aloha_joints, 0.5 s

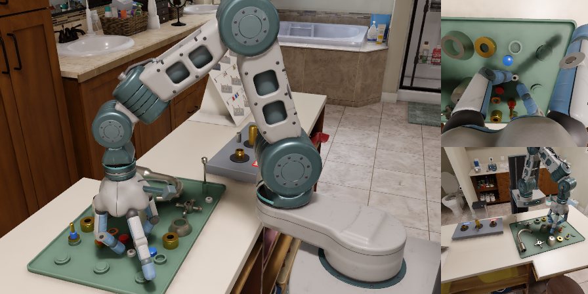R joints 14 -39 10 124 0 47 -24, 505 87 35, 0 0 -100, 66 75 -1, 19, tips 0 -19 158, 124 0 138, 0 19 158, -124 0 138. Torso joints 585. Base. Camera 83 696 589, 31 -85 -43, -94 -34 -1
[0.250, -0.676, 0.175, 2.159, 0.003, 0.813, -0.425, 0.12, 0.000, -0.019, 0.158, 0.124, 0.000, 0.138, 0.000, 0.019, 0.158, -0.124, 0.000, 0.138, 0.585, 0.000, 0.000, 0.000]

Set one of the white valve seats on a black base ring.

[0.250, -0.676, 0.197, 2.171, 0.003, 0.778, -0.425, 0.11, 0.000, -0.016, 0.158, 0.124, 0.000, 0.138, 0.000, 0.017, 0.158, -0.125, 0.000, 0.138, 0.585, 0.000, 0.000, 0.000]
